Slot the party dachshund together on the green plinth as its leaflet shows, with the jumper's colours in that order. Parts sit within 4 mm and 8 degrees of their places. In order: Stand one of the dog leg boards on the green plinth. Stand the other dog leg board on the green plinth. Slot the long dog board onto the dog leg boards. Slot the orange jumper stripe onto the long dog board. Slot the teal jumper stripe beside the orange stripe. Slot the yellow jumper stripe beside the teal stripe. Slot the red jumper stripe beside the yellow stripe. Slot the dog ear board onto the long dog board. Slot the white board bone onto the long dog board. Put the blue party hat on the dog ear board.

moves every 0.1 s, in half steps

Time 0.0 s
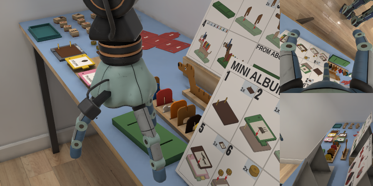C527 R490592384499600501445499584142t500418647i571541647m429541647e416488400

hold
B505501500
B516503500
B531506500
B544509500
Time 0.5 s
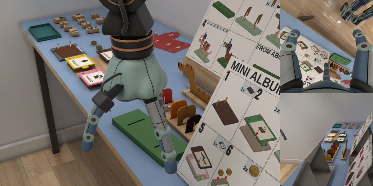C527 R496592390500600501445499584142t500418647i571541647m429541647e420488405

B552511500
B554511500
B552510499
B545509499
B533507500
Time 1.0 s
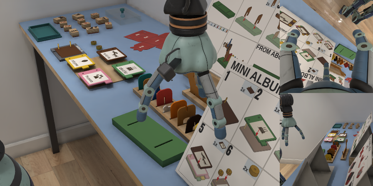C527 R517592410499600501445499584142t500418647i571541647m429541647e441488425

B518503500
hold
hold
hold
hold
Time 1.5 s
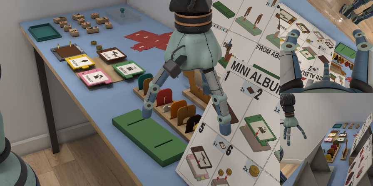C527 R518592411500600501445499584142t500418647i571541647m429541647e444488428

hold
hold
hold
hold
hold
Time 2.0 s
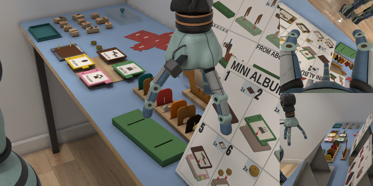C527 R518592411499600501445499584142t500418647i571541647m429541647e444488428

R502486514t500512500i490494500m510494500
R502474532500502500500
R504470562t500511500i491495500m509495500
R505472587500502500500t500507499i491495499m509495499
R508478601500504500500t500506500i491495500m509495500
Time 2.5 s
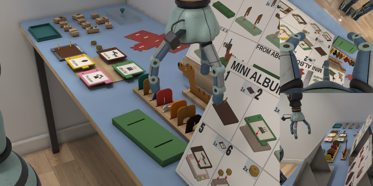C527 R519585427500600500447500585116t500433647i557533647m443533647e441487431

R508482605t500505500i491495500m509495500
R507484607503504499500t500506500i490494500m510494500
R507486607503506499500t500507500i490494500m510494500
R507490607502506501500t500508500i490494500m510494500
R509492608502504501500t500508500i490494500m510494500
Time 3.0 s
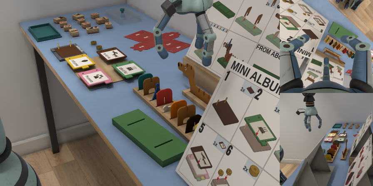C527 R521581456499600499451500587088t500443647i543525647m457525647e441488437

R509492608503504499500t500508500i490494500m510494500
R508492610503504499500t500508500i490494500m510494500
R506496609502504501500t500508500i489494500m511494500
R507500607502504501500t500511500i489494500m511494500
R507504603503504499500t500512500i489494500m511494500
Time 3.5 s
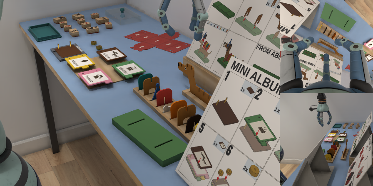C527 R522580486499600499454500589056t500457647i528516647m472516647e448492445

R507510594503504499500t500512500i489494500m511494500
R506516567t500512500i490494500m510494500
R504520539t500513500i495497500m505497500
R501514516t500513500i496498500m504498500
Rt500503499i496498498m504498498
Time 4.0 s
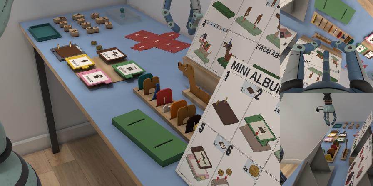C527 R523584499500600500455500589027t500476647i518510647m482510647e454497453

Rt500507497i487493494m513493494
Rt500503499i496498498m504498498
Rt500509497i492495496m508495496
R500504500t500512496i490494494m510494494
R498514499t500498501i504502502m496502502e500514500
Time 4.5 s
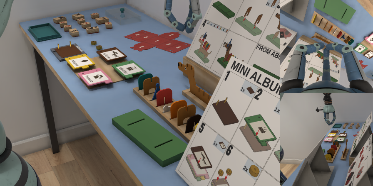C527 R523584499500600500455500589002t500487643i506503641m494503641e454497453

R498526499t500499501i502501501m498501501e498530499
R499536497t500494504i510506505m490506505e498544499
R499538497500502500500e500546500
R500550500e502548501
R501548503e501546503
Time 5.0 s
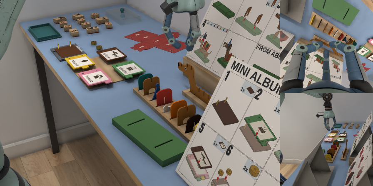C527 R523596498499600500456500590021t500481647i516509646m484509646e454508453

R502542501e500544500
R500538500e498540499
R500540500e500540500
R502536501e500538500
R502538501e500538500
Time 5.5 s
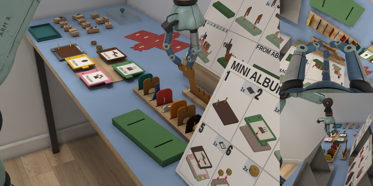C527 R523607499499600500456500590022t500481647i516509646m484509646e454519453

R500538500e500538500
R500538500e500538500
R500540500e500538500
R502540501e500538500
R502540501e502538501
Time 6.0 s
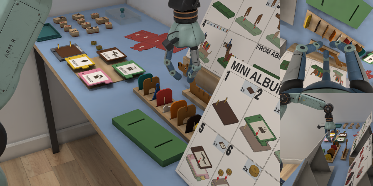C527 R523618499499600500456500590022t500481647i516509646m484509646e454530453

R500538500e500538500
R500540500e500540500
R500540500e500540500
R500536500e498538499
R500524500e496534498
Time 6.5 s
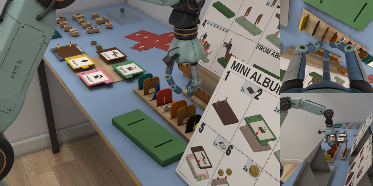C527 R523628499499600500456500590022t500481647i516509646m484509646e454541453

R498512499e496522498
hold
hold
hold
hold
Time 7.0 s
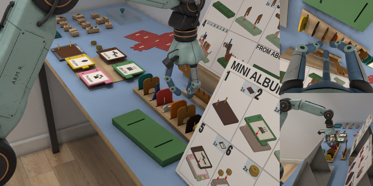C527 R523629499499600500456500590022t500481647i516509646m484509646e453543452

hold
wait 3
R498516495499500497500
R499532488
R500542491
R501546494
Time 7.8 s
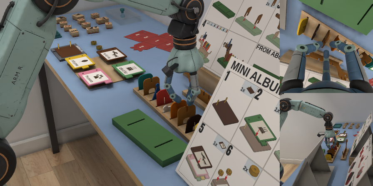C527 R523635497500600500456500590022t500481647i516509646m484509646e454543453

R499536497
R498522499
R500510500
R500504500500498500500
hold
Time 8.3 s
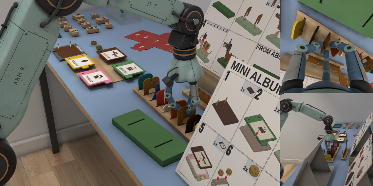C527 R523640497501600500456500590022t500481647i516509646m484509646e455544453

hold
Rt500506500i496498500m504498500
hold
Rt500506500i496498500m504498500
Rt500506500i495498500m505498500
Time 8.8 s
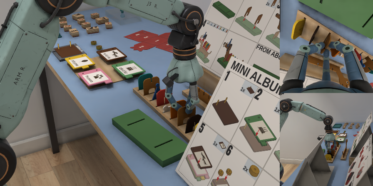C527 R523640497501600500455500589012t500487647i513507647m487507647e455544453

Rt500505500i496498500m504498500
Rt500506500i495498500m505498500
Rt500500499i495497500m500499500
Ri495496499
Ri494495499
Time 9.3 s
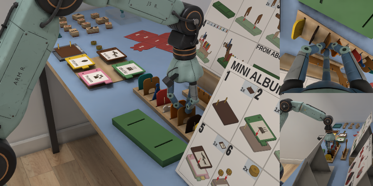C527 R523640497501600500455500589006t500488647i508505647m489506647e455544453

Rt500508497i494495496m508495496
Rt500517492i484490488m518490489
Rt500524487i477485479m526485481
R500498500t500524485i475483477m524485480
R500488500t500523486
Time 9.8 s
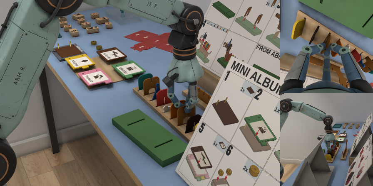C527 R523640497501600500455500589000t500491646i505505646m494505645e455544453

R500476500i477484479m524485480
R499462497
R494450493500498500500i477484480
R482442476500496500500
R470444457500494500500
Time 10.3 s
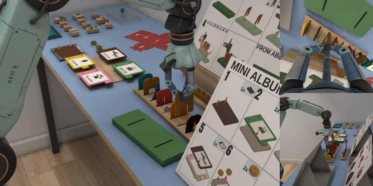C527 R520628493501600500453500588000t500491646i505505646m494505645e450541450

R458458438500492500500
R450480428499490502500
R449498425499490502500
R452512429497492501500
R463528447497494501500
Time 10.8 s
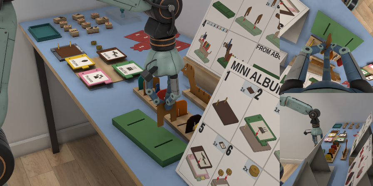C527 R507625474501600500446500584000t500491646i505505646m494505645e435533439

R478540467499496502500
R490542484
R498534495500498500500
R500518500
hold
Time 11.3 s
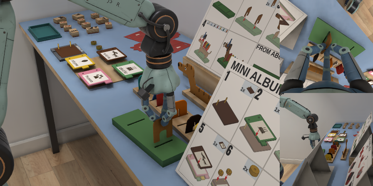C527 R505634471500600500445500583000t500491646i505505646m494505645e434532439

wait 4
Ri478484481
hold
hold
R500510500498498499500
R501518498
R501514498498498499500
hold
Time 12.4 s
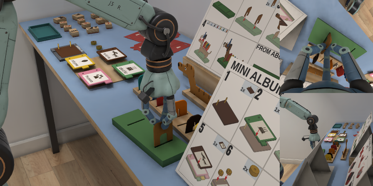C527 R506636470501600499444501583000t500491646i505505646m494505645e435533439

hold
hold
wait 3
R500506500t500523485
R500510500
R500514500
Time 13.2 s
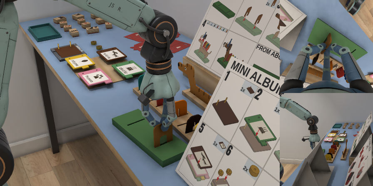C527 R506638470501600499443502582000t500491646i505505646m494505645e435533440

R500514500
R500512500
R500508500
hold
hold
R499500502t500512493i489491492m513492491
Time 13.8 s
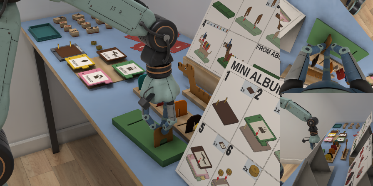C527 R506640470501600499443502582000t500491646i505505646m494505645e437533440

Rt500500501i499500500m501500500
R499498502t500498500i502501500m498501500
R499498502t500496500i503502500m497502500
R499496502t500493499i507503500m494502500
R499492502t500493499i507502500m494502500
